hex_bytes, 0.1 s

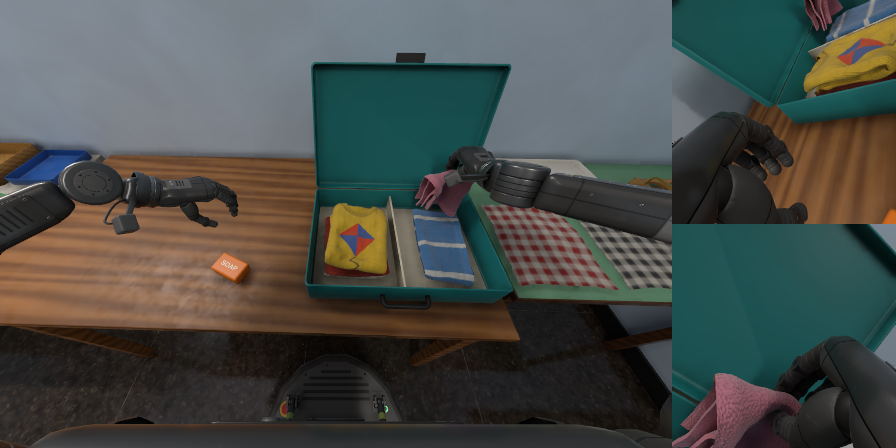R 313 395 481, 1 90 44, 3 -44 90, 7, tips 13 39 123, 21 61 125, 4 61 125, -13 57 122, -28 57 110. L -274 415 350, 17 98 12, -79 21 -57, 36, tips 15 -21 124, 21 -72 125, 4 -72 125, -13 -73 122, -28 -74 110. Base. Head 0 48. Camera 588, 0 78 62, 100 0 0

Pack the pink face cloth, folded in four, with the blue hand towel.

7FD7C58357D88047FFFFF800800800800800800800800800800800800800800800800800800800800800A04800800800800800800800800800800800800800800800800800800800800
